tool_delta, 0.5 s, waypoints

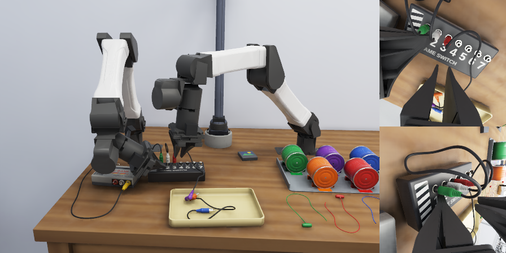R -78 387 860, 78 60 20, 58 -80 14, 0. L -32 344 843, -12 99 -1, 96 12 27, 15. Camera 426, 0 30 95, 100 0 0

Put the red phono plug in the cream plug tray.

R500500500500500500500 L512500509494500498500
